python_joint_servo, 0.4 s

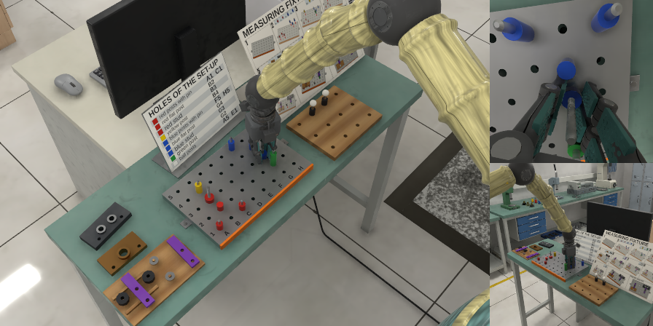R joints 115 10 8 83 -20 -34 29, 848 -263 40, 1 0 -100, -31 -95 0, 22. Torso joints 767. Camera 136 357 1212, 48 -38 -79, -64 -77 -3
arm.servo_j([2.008, 0.176, 0.134, 1.440, -0.356, -0.588, 0.514])
arm.gripper.move(0.022)
torso.move(0.767)

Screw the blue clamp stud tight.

arm.servo_j([2.006, 0.177, 0.135, 1.437, -0.347, -0.594, 0.522])
arm.gripper.move(0.037)
